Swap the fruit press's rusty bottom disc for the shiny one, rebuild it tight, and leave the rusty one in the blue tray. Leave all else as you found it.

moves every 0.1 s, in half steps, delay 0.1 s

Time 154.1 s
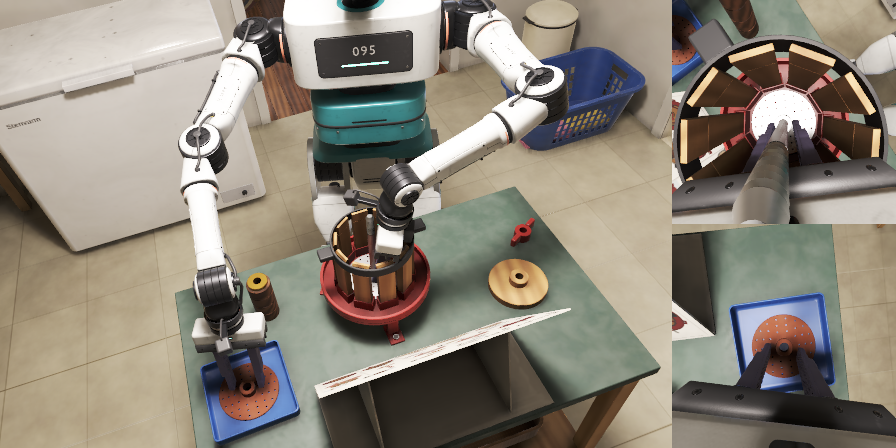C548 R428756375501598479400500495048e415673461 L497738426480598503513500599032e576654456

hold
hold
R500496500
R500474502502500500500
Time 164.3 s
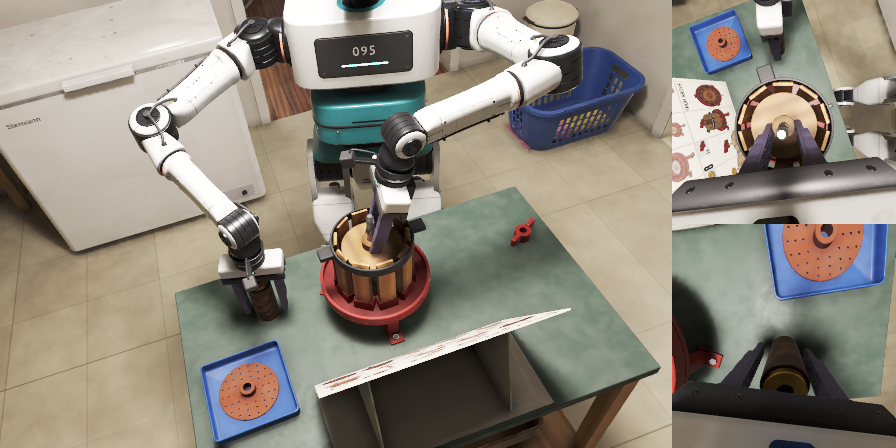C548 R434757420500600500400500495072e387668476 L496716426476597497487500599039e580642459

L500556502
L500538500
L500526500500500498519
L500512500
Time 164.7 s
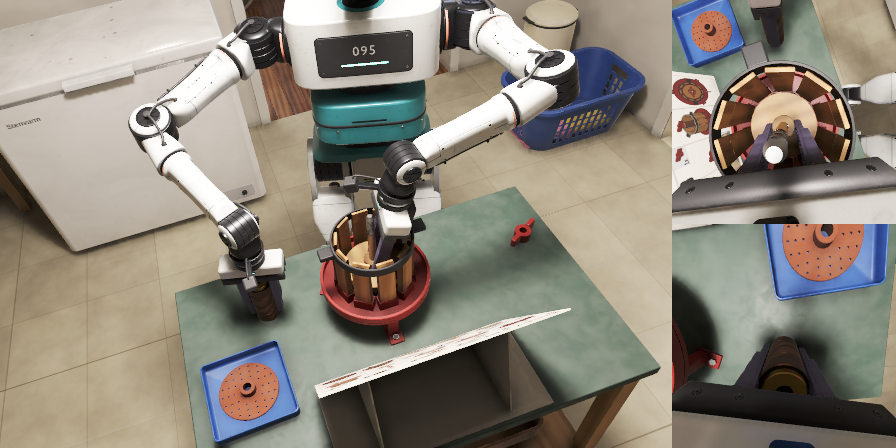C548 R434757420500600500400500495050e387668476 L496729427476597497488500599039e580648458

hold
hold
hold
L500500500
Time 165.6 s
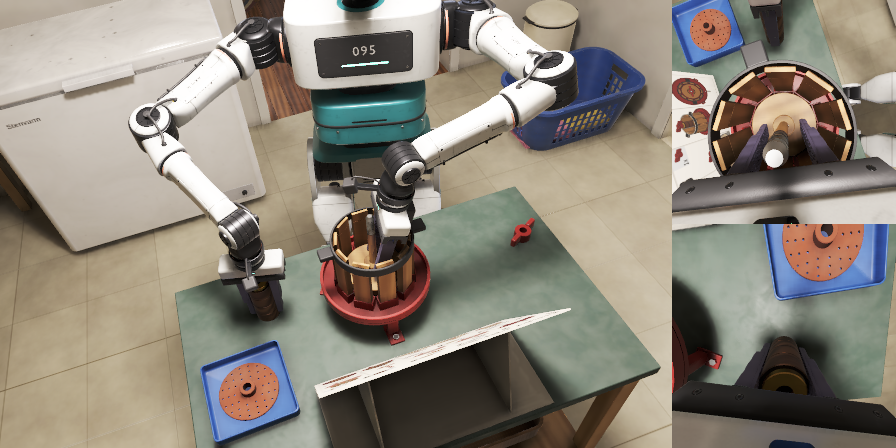C548 R434757420500600500400500495050e387668476 L496727426476597497487500599058e579648458

R504446500e492470504 L500404500
R514422502 L500396500
R528404503 L500396500
R538400503 L500400502
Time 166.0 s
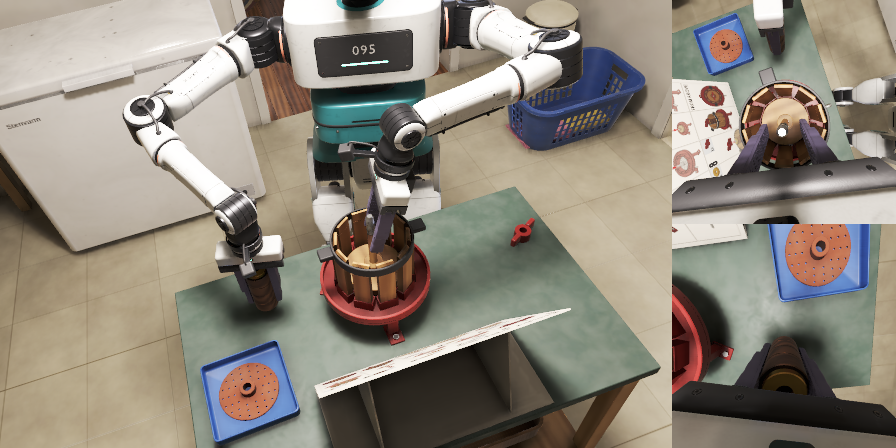C548 R436744420500600500400500496050e386663476 L496706426476597497487500599058e580639460

R542402505 L504410502500498500504
R544404505 L528448511500490498500e517466519
R546402504 L553490520502480494500
R548402506 L575528528502478492500
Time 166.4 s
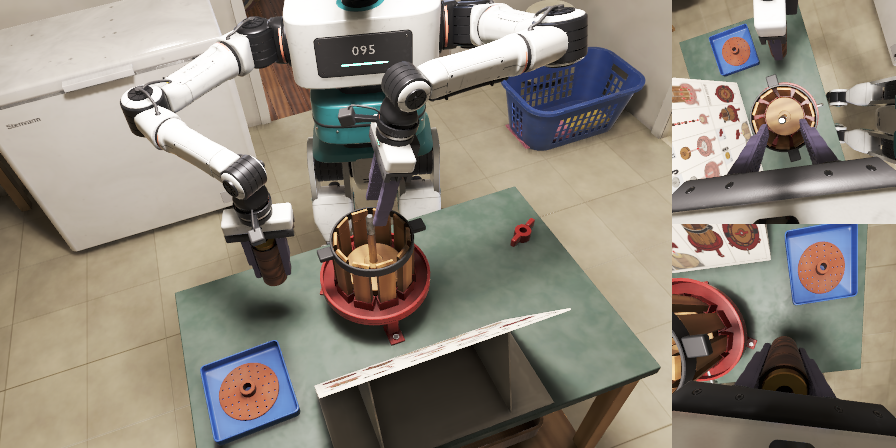C548 R445722421500600500400500495050e389655473 L500691428478597496482500598059e581630463

R548404506e533450483 L585550533502478492500
R554410506 L587560535502478494500
R562414506 L587562537502478494500
R572422508 L589562537504478494500
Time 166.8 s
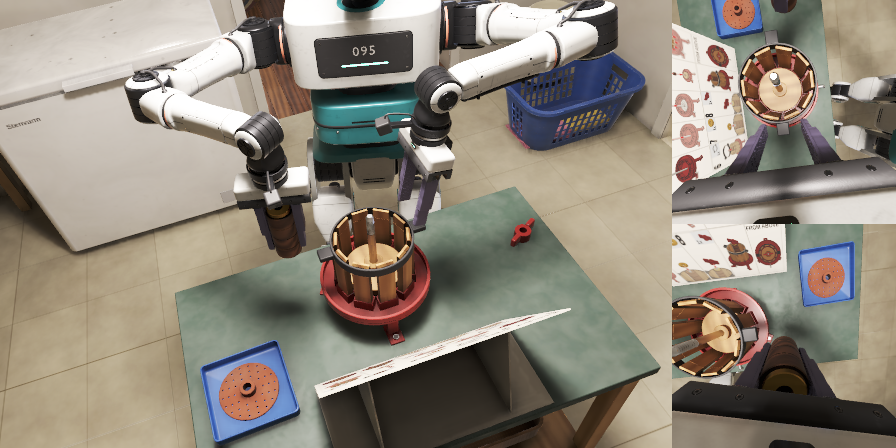C548 R456702423500600500400500496050e396645469 L518702435483598494466500594062e596632469

R582434509 L587562535504480494500e563520540
R590448509 L587560535504480492500
R596462509 L587560537504478492500
R600476511 L589560537504478492500
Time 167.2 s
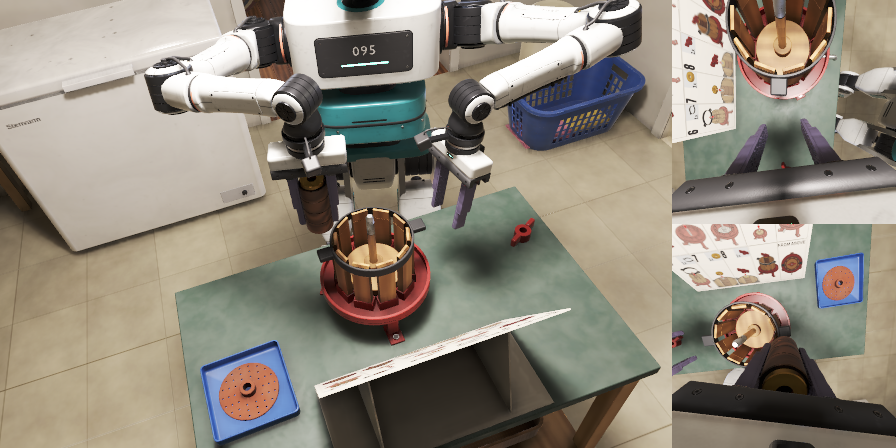C548 R474689424499600500400499496050e410637464 L537715443489599494451500587062e610637478

R598488511 L589560537504478494500
R578494507 L587560537504478494500
R556498504 L587560537504478494500
R528498503 L585560537504480492500e542530561
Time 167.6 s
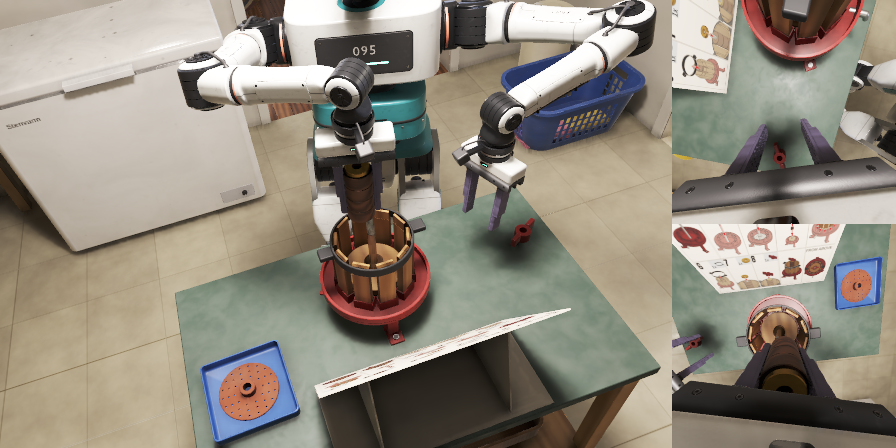C548 R493687426499600500400499496050e427634460 L556729451494600495437500578062e622645489

L585560537504480492500e534528561
L583558535506480494500e532528563
L577554533506480496500
R500500500 L565544528504484496500
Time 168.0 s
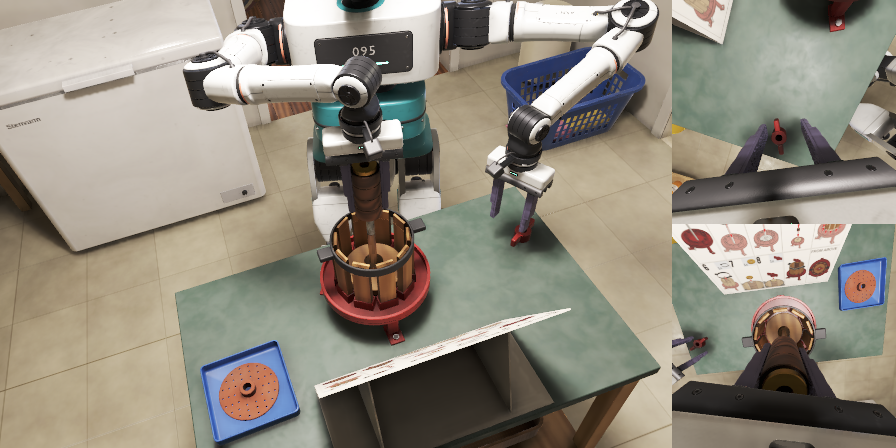C548 R495686427500600500400500496050e430634460 L575741458498600498426499567062e631652504

L547532522502488496500
L526518511
R500498500 L508506502500498498500
hold
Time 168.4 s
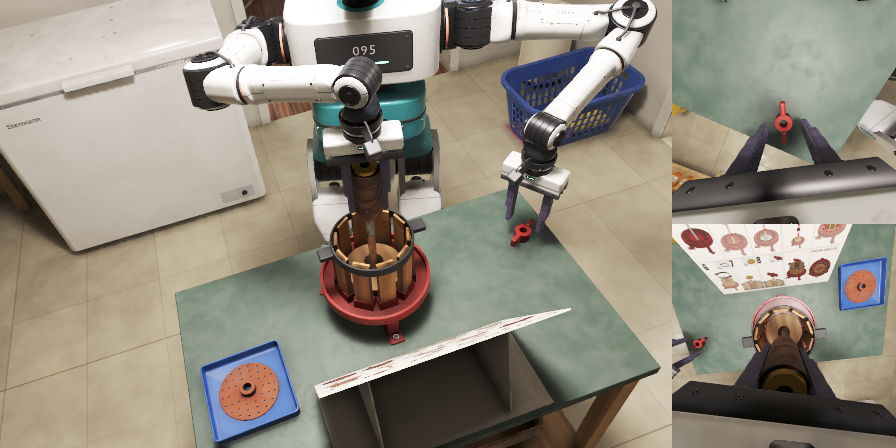C548 R495687427500600500400500496050e430634460 L583748462500600500421500562062e634656512

hold
R500512500 L500522500
R500528500 L500546500
R500540500 L500554500
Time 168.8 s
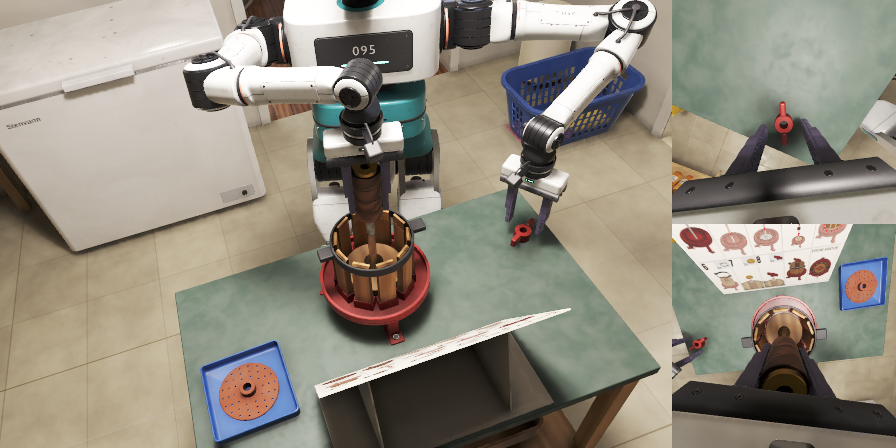C548 R495689427500600500400500496050e430635460 L583751462500600500421500562062e634656511

R500546500e496512496 L500546500500500500465e496516488
R500560500e492528494 L500526500
R500574500e490540492 L500508500
R500584500
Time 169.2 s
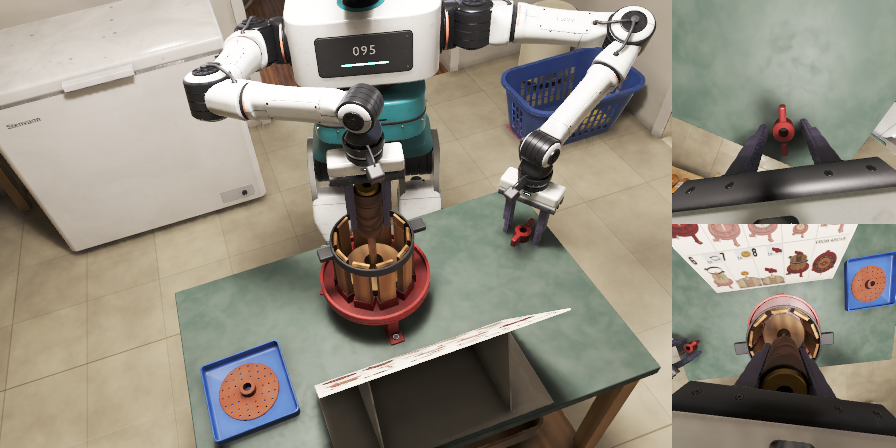C548 R496701427500600500400500495050e428639459 L583759462500600500421500562059e633659508

R500582500
R500572500
R500562502
R500546500
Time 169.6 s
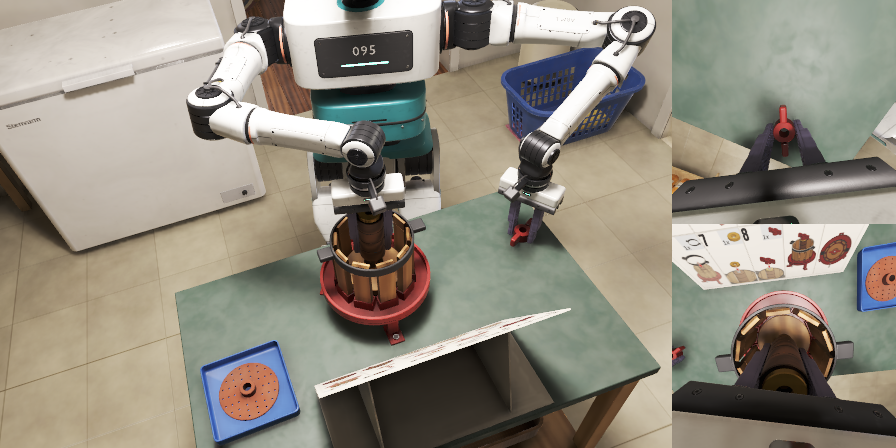C548 R495718426500600500400500496050e427648457 L583759462500600500421500562037e633659508

R500530500500500500522
R500514500
hold
hold
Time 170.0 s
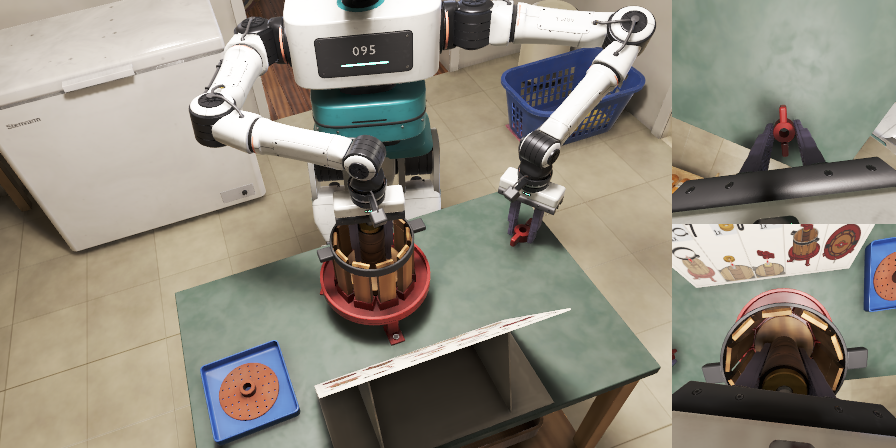C548 R496724427500600500400500495050e427652457 L583759462500600500421500562037e633659508

hold
hold
hold
hold
R500480500 L498474500
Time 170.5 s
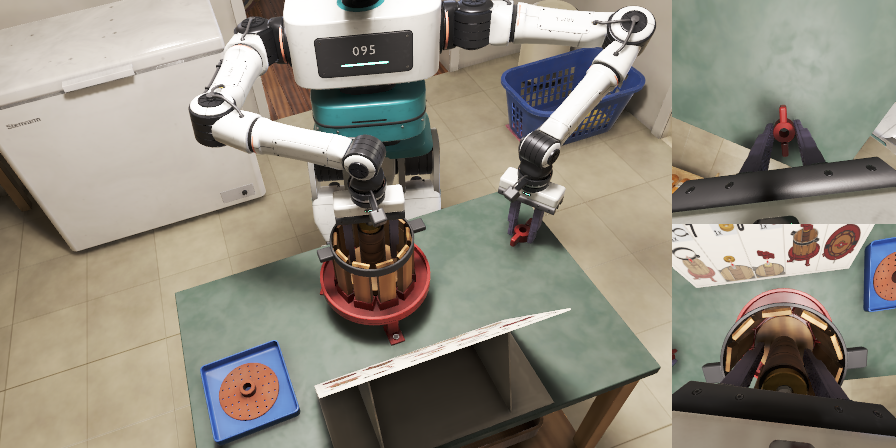C548 R495724427500600500400500495072e427652457 L583759462500600500421500562037e633659508

R500458500 L492446498
R500434502 L474424489
R498420502 L455414480
R498412500 L439416474
